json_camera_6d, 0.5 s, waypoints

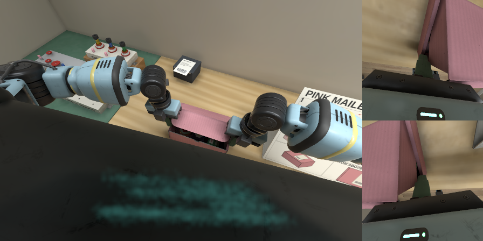R 184 79 548, -13 48 87, 93 37 -6, 0. L -44 9 594, 15 56 82, 93 20 -31, 0. Base. Head 16 58. Camera 610, 0 -53 -85
{"right": {"position": [0.184, 0.079, 0.548], "rotation": [0.351, -0.796, 0.494, 0.927, 0.369, -0.064], "gripper": 0.000}, "left": {"position": [-0.044, 0.009, 0.594], "rotation": [0.331, -0.807, 0.489, 0.931, 0.196, -0.308], "gripper": 0.000}, "base": [0.000, 0.000, 0.000], "head": [0.271, 1.014]}

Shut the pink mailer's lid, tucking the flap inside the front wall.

{"right": {"position": [0.191, 0.089, 0.560], "rotation": [0.363, -0.792, 0.491, 0.923, 0.378, -0.073], "gripper": 0.001}, "left": {"position": [-0.049, 0.023, 0.597], "rotation": [0.332, -0.803, 0.494, 0.932, 0.199, -0.303], "gripper": 0.000}, "base": [0.000, 0.000, 0.000], "head": [0.271, 1.013]}
